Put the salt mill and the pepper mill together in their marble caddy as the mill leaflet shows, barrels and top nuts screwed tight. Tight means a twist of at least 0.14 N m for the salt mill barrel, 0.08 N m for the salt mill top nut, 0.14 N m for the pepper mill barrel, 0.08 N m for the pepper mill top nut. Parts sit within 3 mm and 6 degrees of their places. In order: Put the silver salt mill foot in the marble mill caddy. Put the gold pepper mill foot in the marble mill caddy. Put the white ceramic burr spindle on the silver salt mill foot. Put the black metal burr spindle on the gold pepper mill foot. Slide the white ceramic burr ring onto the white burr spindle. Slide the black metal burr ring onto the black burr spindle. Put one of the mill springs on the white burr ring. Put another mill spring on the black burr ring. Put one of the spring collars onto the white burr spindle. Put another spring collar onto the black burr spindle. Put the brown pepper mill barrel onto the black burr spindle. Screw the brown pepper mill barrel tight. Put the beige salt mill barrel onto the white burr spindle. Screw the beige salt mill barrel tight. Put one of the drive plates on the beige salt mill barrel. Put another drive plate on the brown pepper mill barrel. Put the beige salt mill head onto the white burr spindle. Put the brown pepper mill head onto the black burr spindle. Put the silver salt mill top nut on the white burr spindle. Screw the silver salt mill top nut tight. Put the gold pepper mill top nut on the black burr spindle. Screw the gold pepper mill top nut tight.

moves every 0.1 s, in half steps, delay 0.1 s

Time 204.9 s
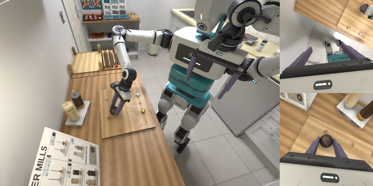C546 R463666371464590477446500584056e469582454 L567589345500600500426500567128e638536327

R413442529501516502500e500480538
R413442529501514502500e501484536
R413442529501514502500e502484533
R414442531500516500500e503484526
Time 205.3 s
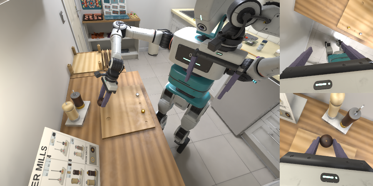C546 R444653377461590481455500590056e469577463 L567589345500600500426500567128e638536327

R414444531500516500500e502488517
R413444529501514502500e503488510
R418446529501514502500e504486507
R425450525499512503500
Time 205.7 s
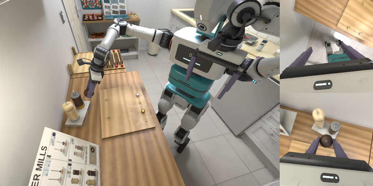C546 R426641384459590485466500594056e470575467 L567589345500600500426500567128e638536327

R443462520501510502500
R462474514501508502500
R482486505
R494494501
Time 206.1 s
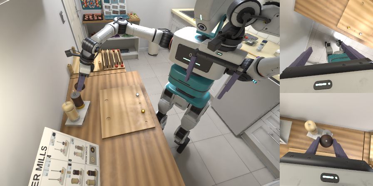C546 R415634388458590488472500596056e470573466 L567589345500600500426500567128e638536327

hold
hold
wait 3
R476502493
R452504487
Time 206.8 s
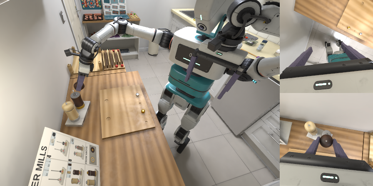C546 R414633388458590488472500596056e470572466 L567589345500600500426500567128e638536327

R451508486
R462512489
R478512494
R494512497
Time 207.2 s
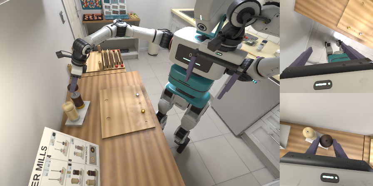C546 R404635385458590488472500596056e470575458 L567589345500600500426500567128e638536327

R500518500
R503526501
R502532499
R500532500
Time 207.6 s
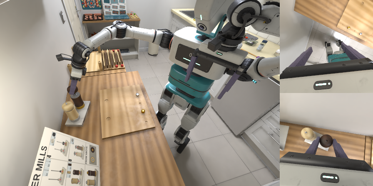C546 R404640385458590488472500596056e469577459 L567589345500600500426500567128e638536327

R500520500
hold
R500500500
hold
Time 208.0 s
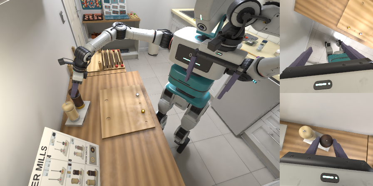C546 R404644385458590488472500596056e469578459 L567589345500600500426500567128e638536327

hold
R500502500
hold
R500506500
R500510500
R500514500
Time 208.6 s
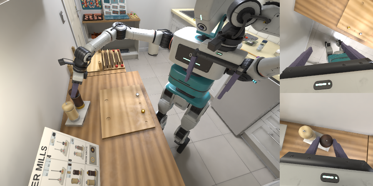C546 R404645385458590488472500596056e469578459 L567589345500600500426500567128e638536327

R500516500
R500512500
hold
hold
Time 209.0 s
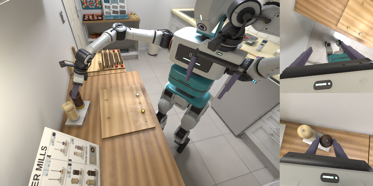C546 R404647385457590488472500596056e469579459 L567589345500600500426500567128e638536327

hold
R500504500500500500518
hold
hold
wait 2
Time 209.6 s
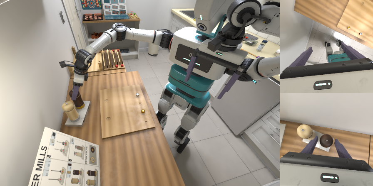C546 R404648385458590488472500596074e469579459 L567589345500600500426500567128e638536327

hold
R508500502501498497500
R524504507
R549508514502498495471
R572514524503496489500e500490538
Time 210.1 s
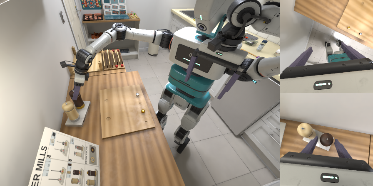C546 R408648386459590488471500596074e469579462 L567589345500600500426500567128e638536327

R589518529504496486500
R601520531504496486500
R604520532504494486500
R604520532506494485500
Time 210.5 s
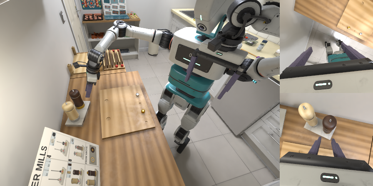C546 R428652392467594489468500595045e469578473 L567589345500600500426500567128e638536327

R605520534506496485500
R605520534506496485500
R604520532505494484500e504502525
R606520531507494483500e504496520
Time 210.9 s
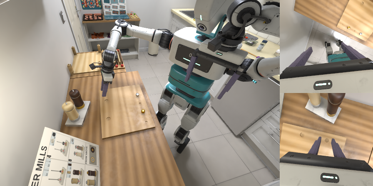C546 R448656398475597491465500594045e470580479 L567589345500600500426500567128e638536327

R607518533508494485500
R605520534506494485500
R604520532506496485500
R605520534508496485500
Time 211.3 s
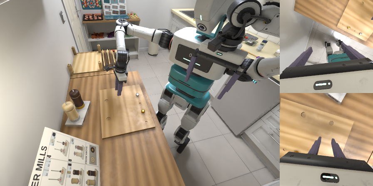C546 R471660405486599494461500592045e471580483 L567589345500600500426500567128e638536327

R602518533508494486500
R596516530507494487500
R581514527505496488500e499498489
R559512520504498491500
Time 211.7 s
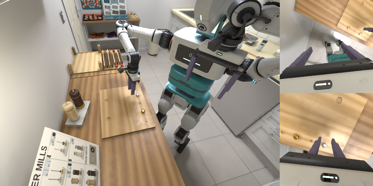C546 R495664413497600499457500590045e471581482 L567589345500600500426500567128e638536327

R534506511502498495500
R514504504
hold
hold
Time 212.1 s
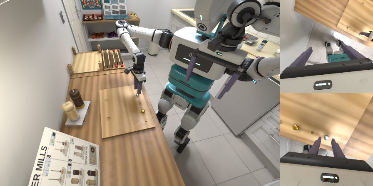C546 R501665415499600500456500590045e470581482 L567589345500600500426500567128e638536327

hold
hold
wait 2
R500510500
R501522502
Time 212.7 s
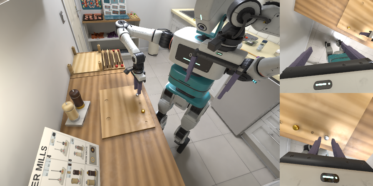C546 R501666415500600500456500590045e470582481 L567589345500600500426500567128e638536327

R501536502
R500544500
R500540500
R500528500
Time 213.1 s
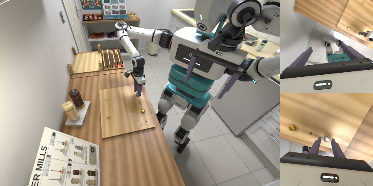C546 R501673415500600500456500590045e470584480 L567589345500600500426500567128e638536327

R500514500
hold
hold
R500500500500500500467
hold
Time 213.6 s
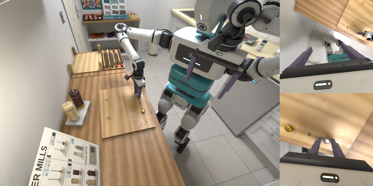C546 R501677415500600500456500590045e470586479 L567589345500600500426500567128e638536327

hold
hold
hold
hold
hold
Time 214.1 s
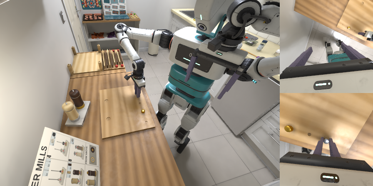C546 R501677415500600500456500590025e470586479 L567589345500600500426500567128e638536327

hold
R496488505500492500500
R488474511500482500500
R471466527500458500500
R452464542500432500500
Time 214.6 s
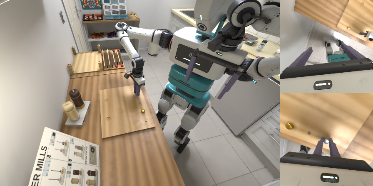C546 R499673417500600500447500585025e470585482 L567589345500600500426500567128e638536327

R445460553502416499500
R441458555502410499500
R439458556501408502500
R438458557501406502500
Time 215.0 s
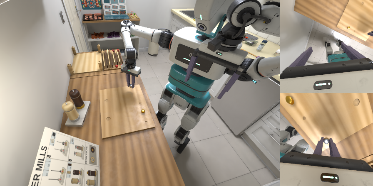C546 R487664428500600499407501537025e477586501 L567589345500600500426500567128e638536327

R436456558503404501500
R436456558503404501500
R436456558501404502500
R437456560501404502500e529520528
